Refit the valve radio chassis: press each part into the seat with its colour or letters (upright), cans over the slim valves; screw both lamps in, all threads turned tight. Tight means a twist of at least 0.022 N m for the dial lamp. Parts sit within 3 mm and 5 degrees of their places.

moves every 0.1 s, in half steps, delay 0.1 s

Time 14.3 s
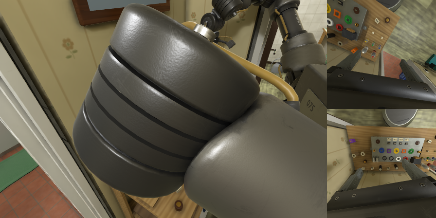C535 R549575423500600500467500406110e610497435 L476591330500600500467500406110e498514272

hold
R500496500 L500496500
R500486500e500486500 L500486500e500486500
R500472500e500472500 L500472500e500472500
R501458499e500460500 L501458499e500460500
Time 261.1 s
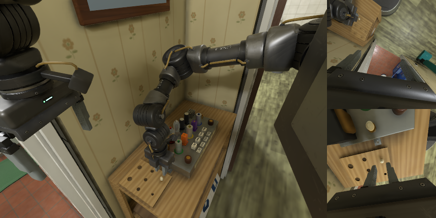C535 R488649344500600500586500448027e512548391 L449556299500600500471500404110e473479243

R499518499500474500500
R500508500
hold
hold
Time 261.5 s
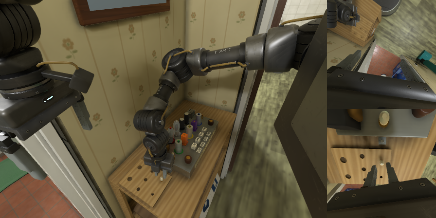C535 R488653344500600500594500467027e511550389 L449556299500600500471500404110e473479243

hold
R500514500
R500530500
R501536499
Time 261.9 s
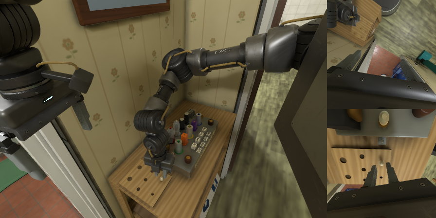C535 R488654344500600500594500467027e512551389 L449555299500600500471500404110e473479243

R500530500501498501500
R500520500
R501512499
hold
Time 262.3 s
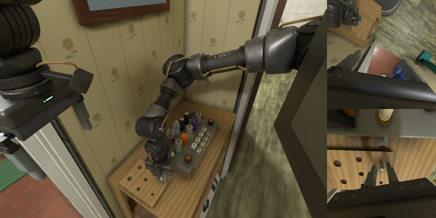C535 R488660344500600500595500467027e512556387 L449556299500600500471500404110e473479242

R500500500
R500498500500500500497
hold
R500500500
R500500500500500500497
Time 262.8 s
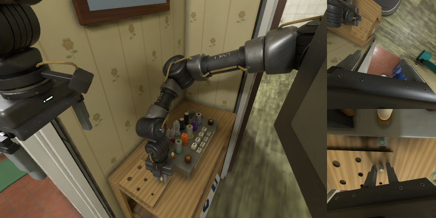C535 R488661344500600500595500467027e512556387 L449556299500600500471500404110e473479243

hold
R500500500500500500497
hold
R500500500500500500497
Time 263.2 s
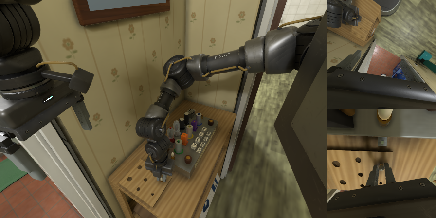C535 R488661344500600500595500467018e512556387 L449556299500600500471500404110e473479243

hold
R500500500500500500497
hold
R500500500500500500497
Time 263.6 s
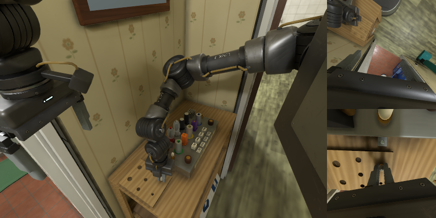C535 R488661344500600500595500467014e512556387 L449556299500600500471500404110e473479243

hold
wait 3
R500476500500498500500
R501450501500490500500
R503426503500474500500e491440516
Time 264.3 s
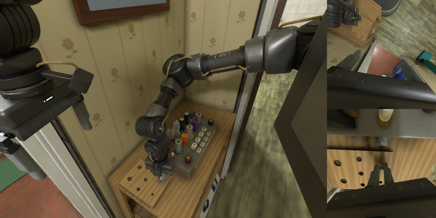C535 R488658344500600500595500469013e512555388 L449556299500600500471500404110e473479243

R507414507501458499500e490424519
R513406518503450500500
R520408528503448500500
R529418541501448499500
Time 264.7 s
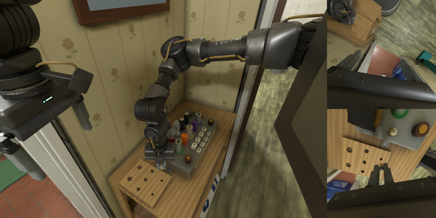C535 R490640346499600501600501498013e511541392 L449556299500600500471500404110e473479243

R537430556501448499500
R546450569503448500500
R551468575503448500500e555462564
R555486579503448500500e563474564
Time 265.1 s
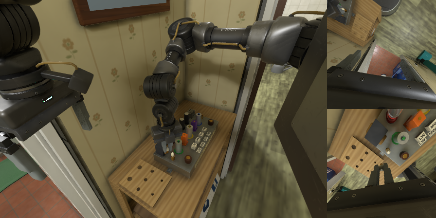C535 R497628357498600502595501531013e518528403 L449556299500600500471500404110e473479242

R555494582503448500500
R557498581503448500500
R556500584503448500500
R555500582501448501500
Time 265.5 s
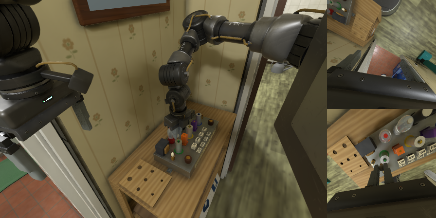C535 R510626376497600503574500567013e533524417 L449556299500600500471500404110e473479242

R557500581501446501500
R555500579501446501500e619512552
R557500581503448503500
R557500581503448503500
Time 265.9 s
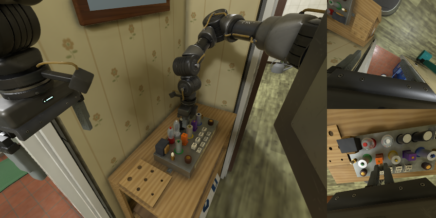C535 R521626393494600502544500590013e556525430 L449556299500600500471500404110e473479242

R555500582501446501500
R555500582501446501500
R557500581500448503500
R555500579500448503500
